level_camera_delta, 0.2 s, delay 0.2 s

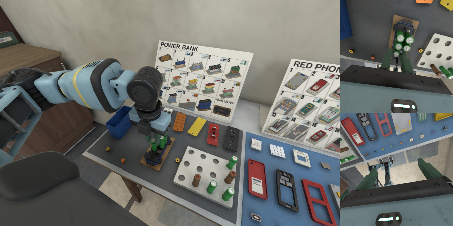R 389 234 -18, 0 100 0, 88 0 -47, 110. L -57 380 277, -1 100 0, 91 1 -41, 25. Base. Head 28 43. Camera 462, 0 68 73, 100 0 0

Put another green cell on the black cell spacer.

L522467484500500500505 B500500500
